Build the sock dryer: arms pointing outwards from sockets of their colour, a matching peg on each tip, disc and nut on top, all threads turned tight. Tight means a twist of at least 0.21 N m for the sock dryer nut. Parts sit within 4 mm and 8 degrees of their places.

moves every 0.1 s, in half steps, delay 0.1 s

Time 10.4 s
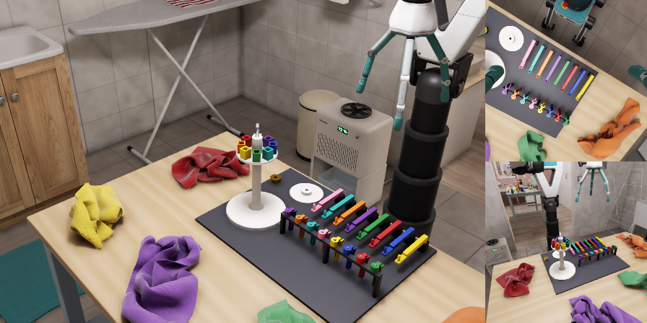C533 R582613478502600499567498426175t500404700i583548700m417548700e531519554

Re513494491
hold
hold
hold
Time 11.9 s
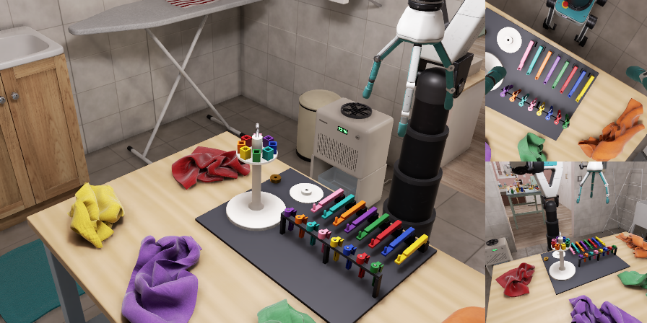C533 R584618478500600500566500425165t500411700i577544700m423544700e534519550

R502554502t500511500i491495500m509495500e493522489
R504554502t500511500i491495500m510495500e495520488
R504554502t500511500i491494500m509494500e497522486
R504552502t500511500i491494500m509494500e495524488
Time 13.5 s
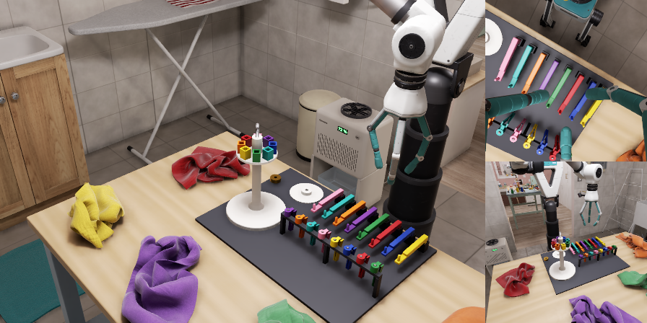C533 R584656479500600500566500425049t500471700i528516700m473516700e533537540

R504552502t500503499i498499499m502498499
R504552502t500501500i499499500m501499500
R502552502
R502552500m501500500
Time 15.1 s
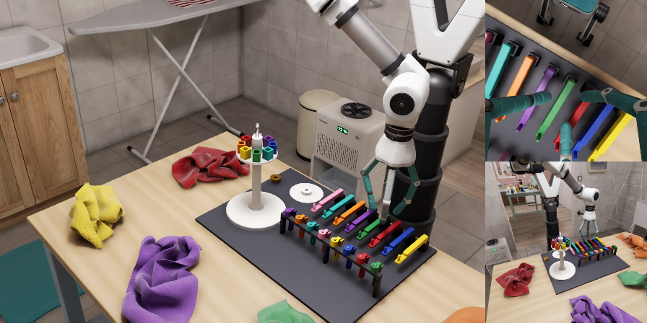C533 R584683480500600500566500425044t500472700i525514700m476514699e534554533

R502510502
R502504500
hold
hold
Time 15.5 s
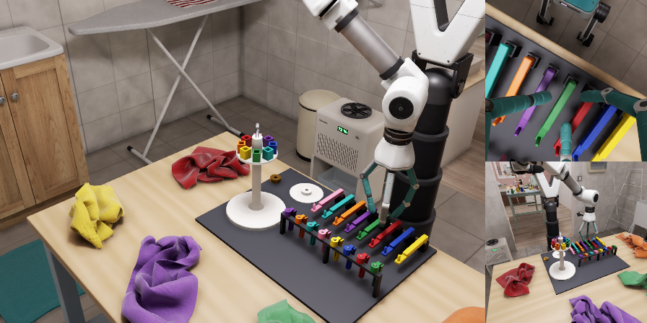C533 R583685480500600500566500425044t500472700i525514700m476514699e534555533

hold
R498510500t500504500i497498500m502499500
R496522500t500509500i492496500m507496500
R496528500t500513500i489494500m510494500
R500526500t500511500i490494500m510494500
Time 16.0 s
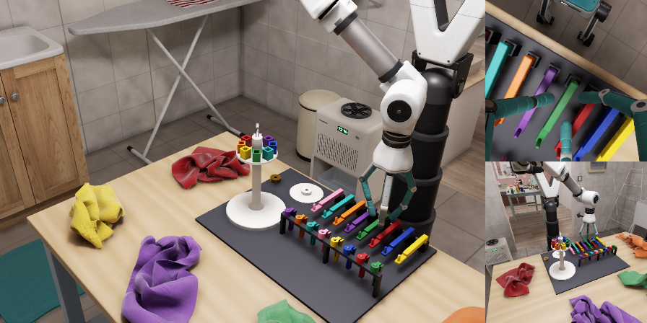C533 R583687480500600500566500425033t500478700i520511700m480512699e534557533

Rt500506500i495497500m504498500
R502506500t500501500
R502502500t500505498i495497498m504497498
Rt500508497i492495496m508495497
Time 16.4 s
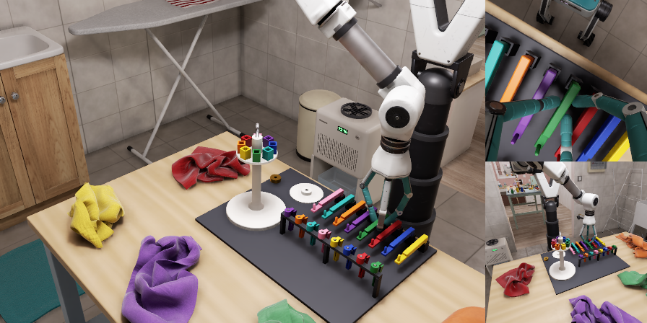C533 R582690480500600500566500425018t500485700i513508700m486508699e534559532

hold
Rt500508498i494494498m506495498
R504494500498500502500t500507498i497494499m503495499
R504492500e494502506
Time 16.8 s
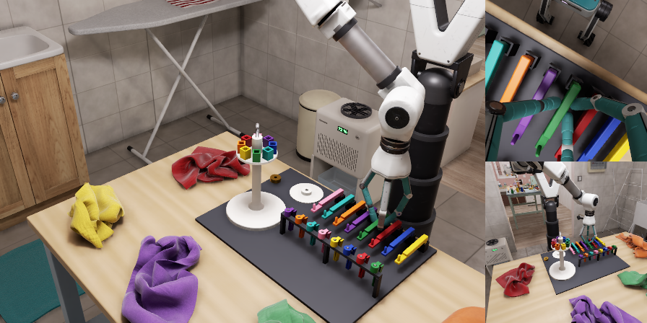C533 R582690480500600500566500425012t500486699i509507699m491507698e534559532

R504486500498500502500e487506511
R502482500498500502500e483508515
R502476500e485504513
R502470500i498493498m502494498e491488509
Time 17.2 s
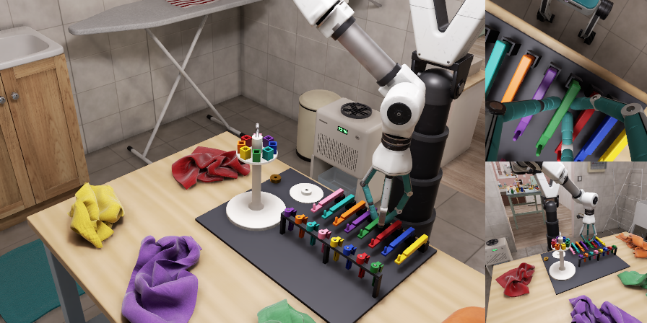C533 R582688480499600499566500425012t500486699i509507699m491507699e533560533

R502456500e493472510
R496440500
R478418502
R456404505i499494499m501494499
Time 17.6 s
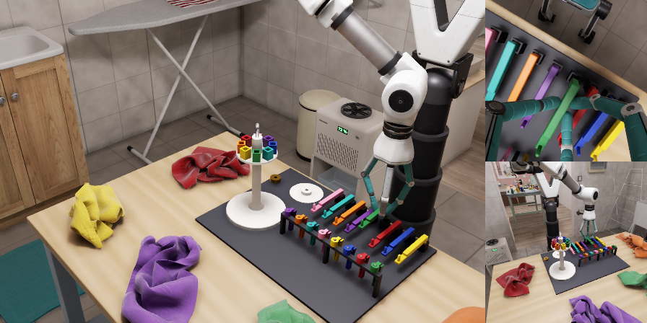C533 R581678480499600498566500425012t500486699i509506698m491507698e530554537

R427398507
R405402509
R391408510e454444579
R385414510502496500500e458450579
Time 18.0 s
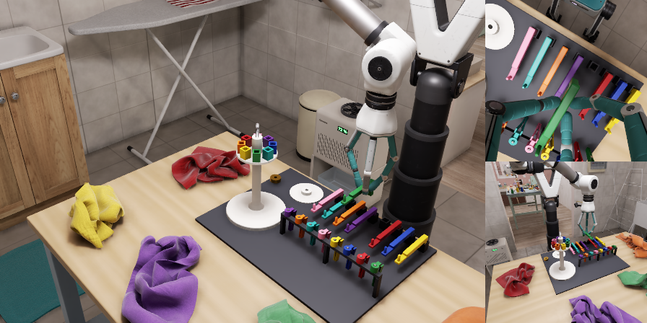C533 R569664481499600498566499425012t500486699i509506699m490506698e525546545

R383416510500480500500
R381416510500460502500
R379418511498440502500
R379420511498426502500
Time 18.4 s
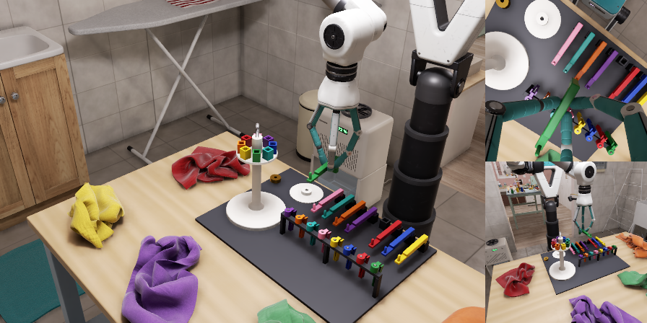C533 R545648483499600497579499439012t500486699i509506699m490506698e516538563

R377428511498418504500e469494576
R379438513498418504500e473500566
R387458512498430504500e478506555
R403478511498448502500
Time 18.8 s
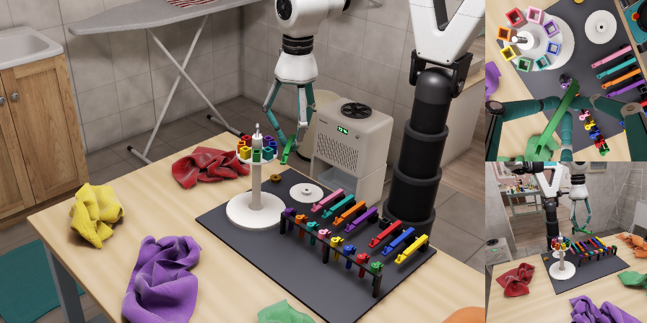C533 R526638484500600495597499476012t500486699i509506699m490506698e512537572

R423494509498470502500
R443502506500486502500
R468504504
hold
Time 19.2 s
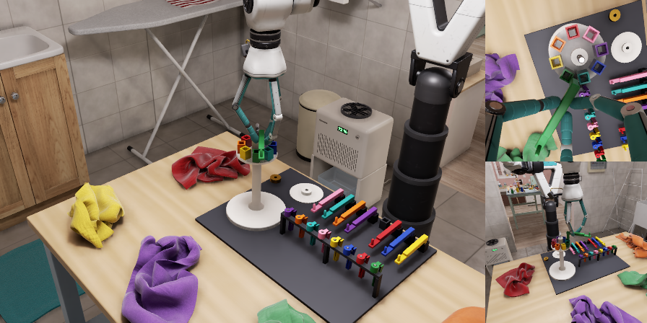C533 R513637486500600495600499494012t500486699i509506699m490506698e509539578

hold
R502498500500500502500
Rt500509497m500494499
hold
R504500498500502502500
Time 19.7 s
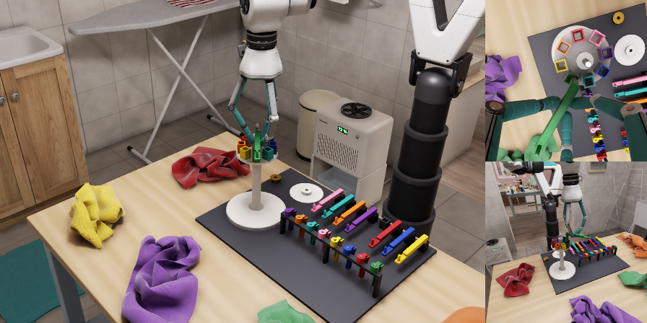C533 R512637486499600495600500494012t500486699i509506699m490506698e509540578

R504506498500504506500
R502514498499506508500
R502518498
R502520500
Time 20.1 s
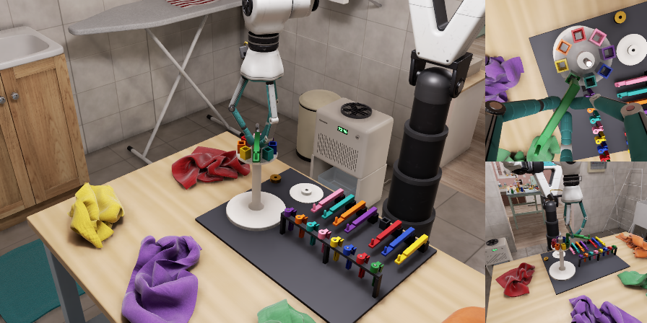C533 R512638486497600495600503492012t500486699i509506699m490506698e509540578

R504520500
R504524500
R504528500e498512494
R504524500
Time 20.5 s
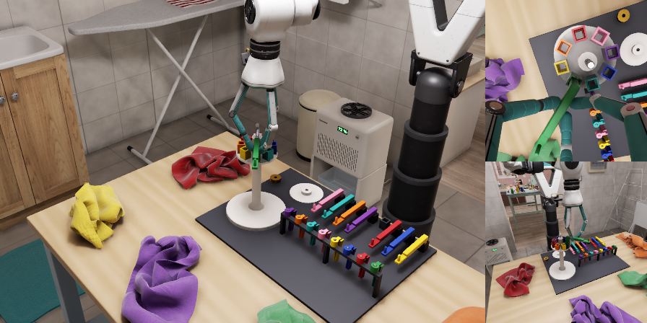C533 R511643486496600495600504491012t500486699i509506699m490506698e508542576

hold
R504504500
hold
hold
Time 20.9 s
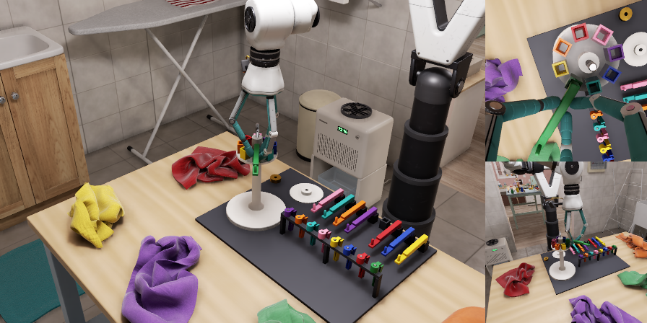C533 R511646486496600495600504491012t500486699i509506699m490506698e508543576

hold
R502496500t500505499i500497500m500497500
R502492500t500501500i499500500m500500501
R502486496t500499500i501500500m499500500
R503480492t500498500i502501500m498501500
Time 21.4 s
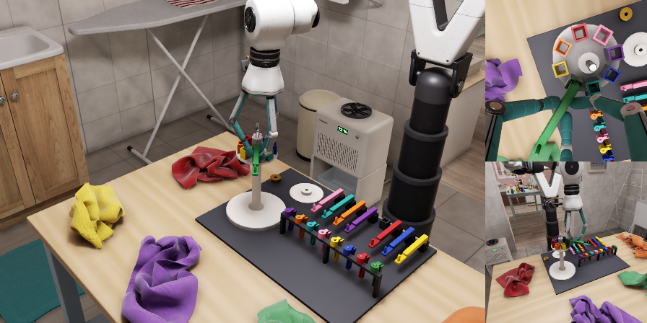C533 R511646486496600495600504491013t500485700i510506699m490507699e508543576

R503470488t500498499i503501499m497501499
R507462482t500498500i503501500m497501500
R531462464t500492499i509504500m492504500
R558468444t500491500i510505501m491505501e526484444
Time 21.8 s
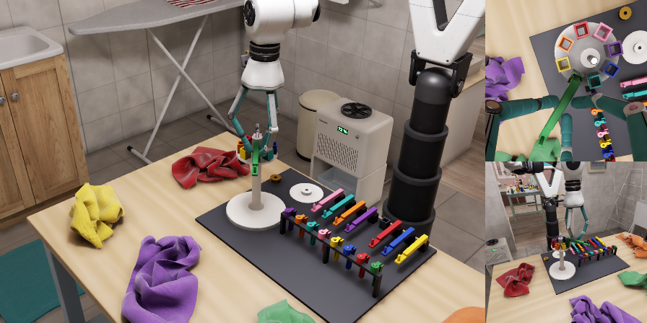C533 R512641483496600494600504491020t500482700i513508698m487508698e510541574

R588488422m492504501e538490416
R605506409i504503501
R613530406
R613548410500496500500e552536395
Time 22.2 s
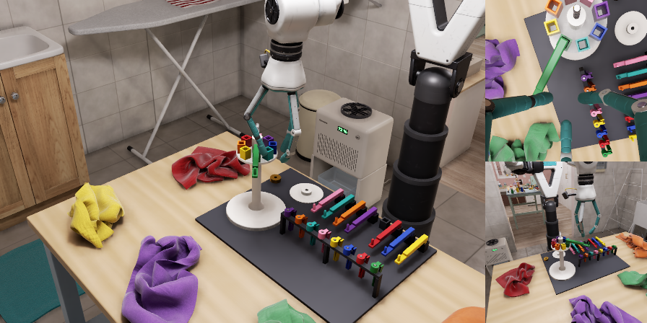C533 R523639472496600495600504491039t500474699i522512699m478513699e515539563

R608564413502478500500i501500500e555548398
R604574417504454500500e559562400
R600582419506430498500e563578404
R598586421506414498500e571588405
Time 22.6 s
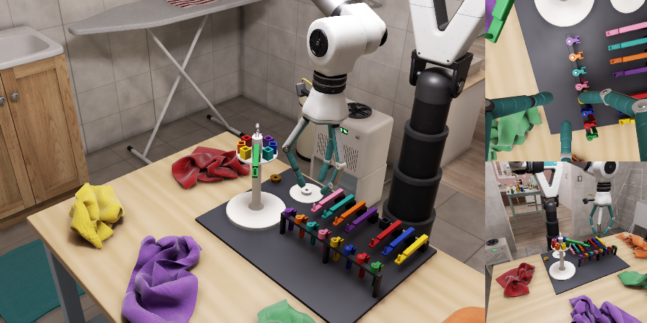C533 R541649457496600496600504502040t500474699i523513700m478513700e525546545

R594588420506408496500e580590411
R592586424504414496500
R581574434502434496500
R568562447500458498500
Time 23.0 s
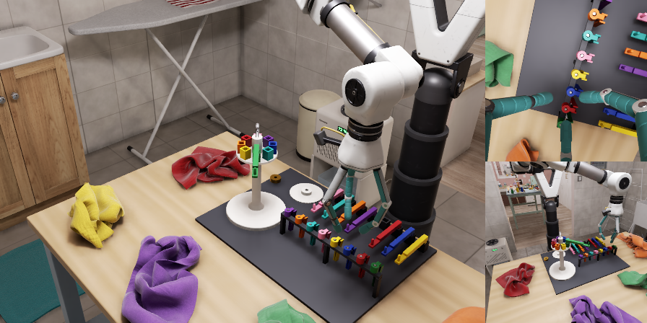C533 R557664443499600500586501551040t500474699i523513700m478513700e538561529

R551548460500478500500
R538538471
R523522482
hold
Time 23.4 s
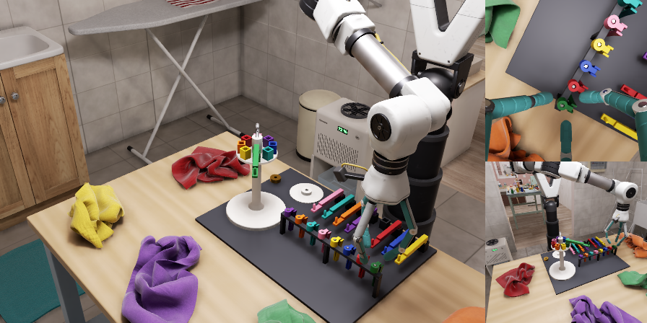C533 R567674435500600501575499567040t500474699i523513700m478513700e550572521

hold
hold
hold
hold
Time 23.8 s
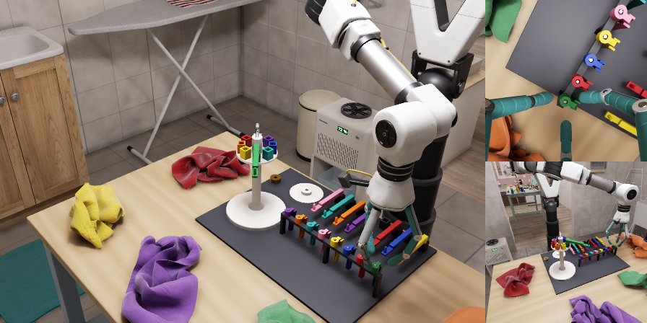C533 R568675434500600500575500567040t500474699i523513700m478513700e551573520

hold
hold
R500498502
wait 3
R502510500t500502500i497498500m502499500
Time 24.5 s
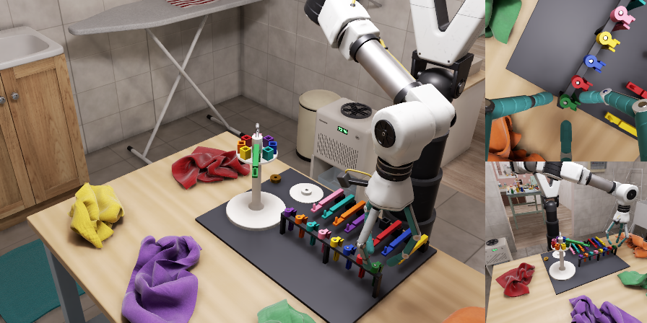C533 R568675434500600500575500567040t500474699i523513700m478513700e551573520

R502520500t500508500i492496500m507496500
R502528500t500512500i489494500m510494500e512520497
R502524500t500511500i491495500m509495500e512512497
R502516500t500504499i494496498m506497498e510512497
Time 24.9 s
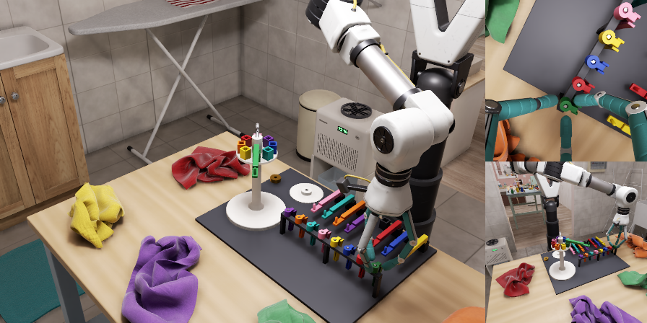C533 R568679434500600500575500567021t500483699i514508700m486508700e552575520

Rt500501500i498499500m501499500e508508497
Rt500502499i497498499m503498499
Rt500504499i495497499m505497499
R502494502t500504499
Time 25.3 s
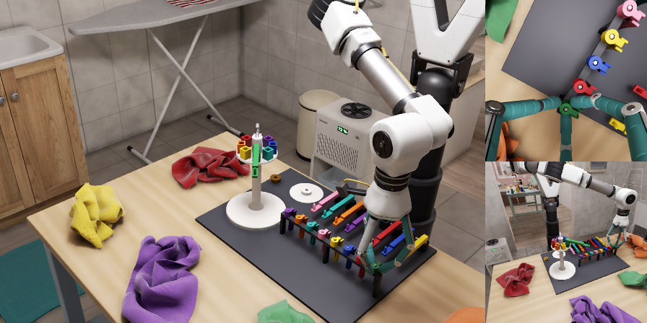C533 R568680434500600500575500567013t500487699i511506699m489506699e553576520

R502488502
R502478502
R504466502500502500500
R514444505500516500500
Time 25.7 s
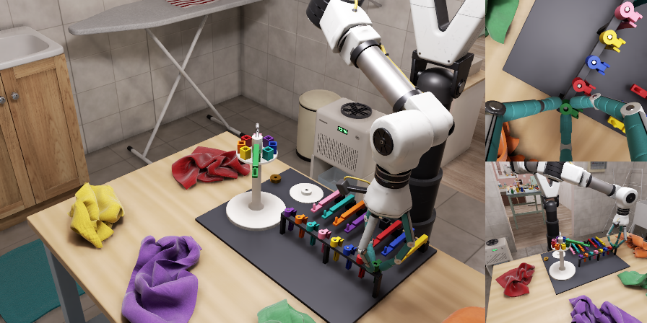C533 R568678434500600500575500567013t500487699i511506699m489506699e552575520

R519422511500534500500
R502402524498564500500
R473394536498588502500e449410534
R441400546498604500500e439412546
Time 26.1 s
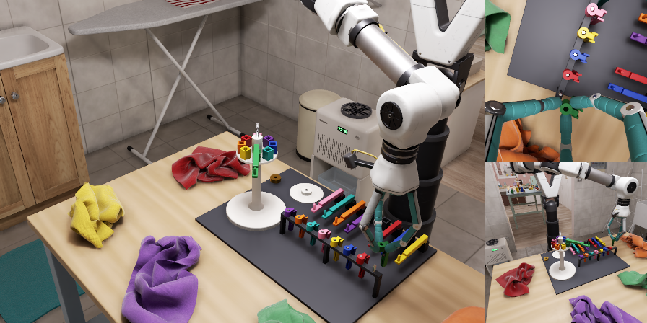C533 R569665436500600499589500546013t500487699i511506699m489506699e548567522

R422414551500610500500t500504499i494497498m505497498e442420552
R408432550500612498500m506497498e444436554
R402442549500612498500
R400450549498614498500
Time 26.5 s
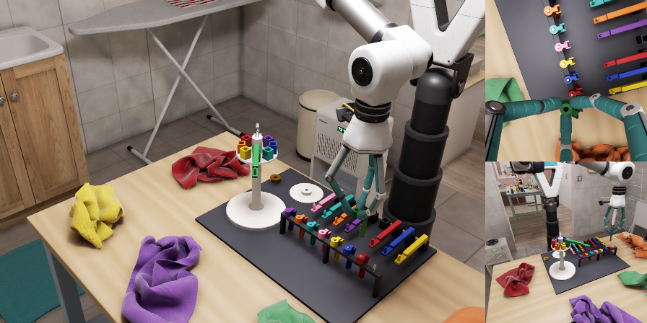C533 R553650445500600498597500476012t500487699i510506699m489506699e535550533

R398454549498614498500e452460557
R396458549498614498500e458460557
R394458551500612498500e464462554
R388458552500610498500e466464556
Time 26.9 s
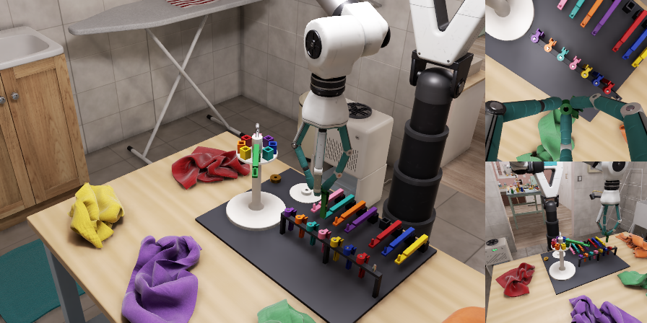C533 R537644453500600497567498426012t500487699i510506699m489506699e529544541

R388458554500606498500e468468556
R394460553498592500500e470472554
R411464546498574500500e475480546
R431472537500552500500e481488539
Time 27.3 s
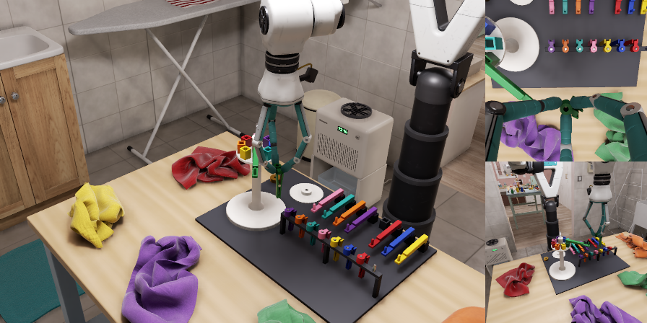C533 R518637462499600497514497401012t500487699i510506699m489506699e523537551

R450476529500532500500e486492525
R473486518
hold
R500496502
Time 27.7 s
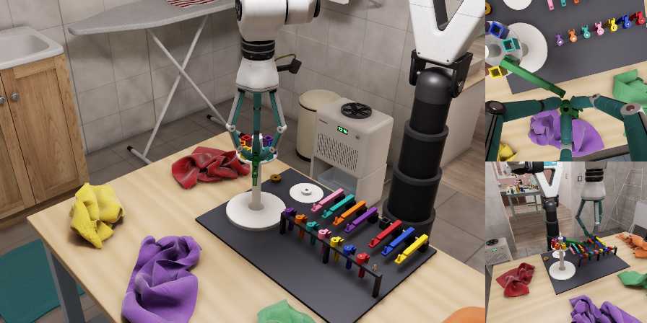C533 R509634466499600496495496400012t500487699i510506699m489506699e520535557

hold
hold
R504496500500502500500
R504498500
R504510502506500498500
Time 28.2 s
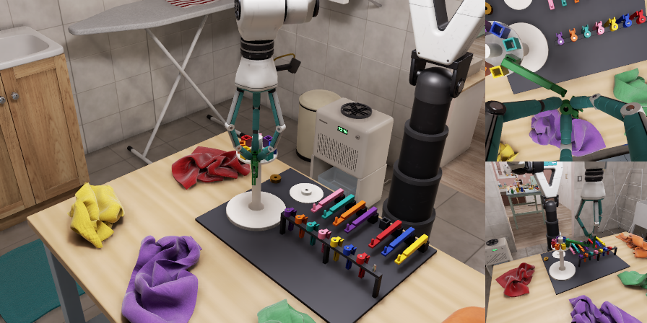C533 R509634466499600496494496400012t500487699i510506699m489506699e520535557

R502522502510498497500
R502530502510498497500
R502530502
R504526504504500498500
